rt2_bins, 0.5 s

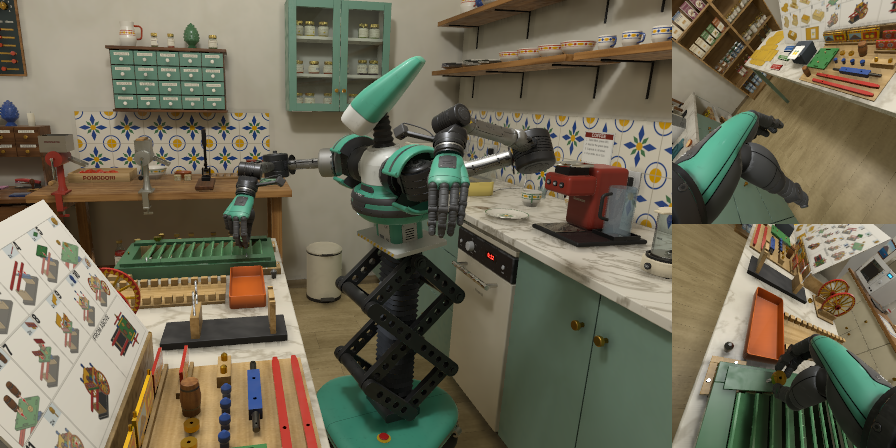R 496 -6 952, -1 0 -100, 56 83 -1, 15, tips 15 32 124, 24 63 125, 6 60 125, -10 43 56, -22 42 51. L 235 568 1130, 1 0 -100, -57 -82 -1, 96, tips 15 12 123, 21 -106 124, 4 -106 125, -13 -107 122, -28 -104 102. Base. Camera 779 1340 1366, -38 -89 -25, -92 39 2

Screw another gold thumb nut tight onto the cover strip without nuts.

0 128 130 122 134 131 128 255 128 128 128 128 128 128 128 128 128 128 128 128 128 128 128 128 128 128 128 128 128 0 128 128 128 128 128 128 128 128 128 128 128 128 128 128 128 128 128 128
